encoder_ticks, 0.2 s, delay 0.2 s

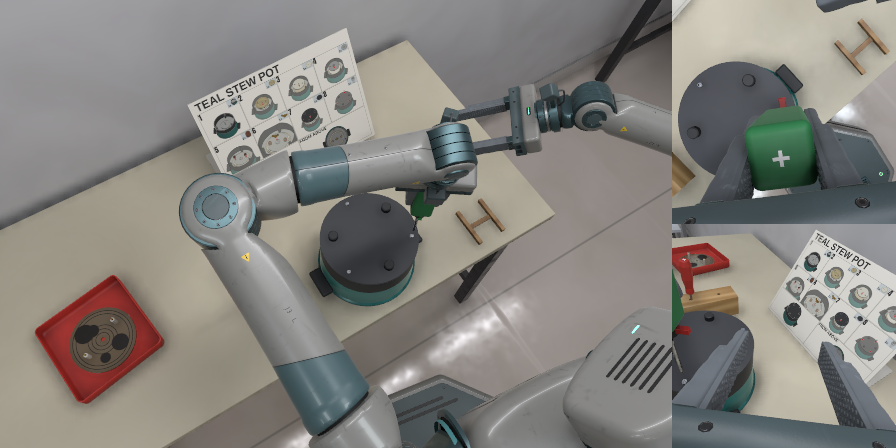R joints 64 59 -61 118 -84 38 -17, 620 -135 319, 39 81 -44, 90 -43 0, 72. L joints 102 18 -88 117 -89 87 -105, 511 -21 311, 20 -9 -98, -42 -91 0, 42. Torso joints 752. Base. Camera 121 308 1227, 40 -15 -91, -36 -93 0
2777,2722,1349,3386,1094,2484,1857,72,3211,2254,1051,3381,1033,3038,851,42,752,0,0,2048

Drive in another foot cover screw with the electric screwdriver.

2776,2723,1350,3386,1095,2484,1856,72,3202,2255,1048,3381,1029,3033,850,32,752,0,0,2048
